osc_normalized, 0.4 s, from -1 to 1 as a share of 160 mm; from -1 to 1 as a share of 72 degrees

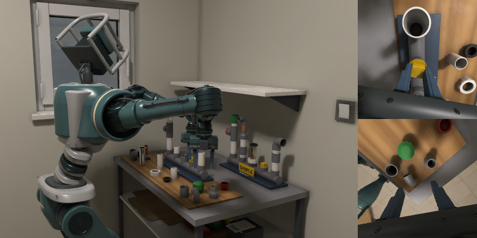R 399 -257 157, 0 1 -100, 78 -62 0, 54. L 557 1 108, -3 -9 -100, -92 38 0, 23. Base. Camera -467 -1249 568, 59 79 -17, 80 -60 1

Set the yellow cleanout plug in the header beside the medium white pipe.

[0.000, 0.000, 0.000, 0.000, 0.000, 0.000, 0.01, 0.000, 0.001, 0.019, -0.003, 0.000, 0.000, 0.29, 0.000, 0.000, 0.000]
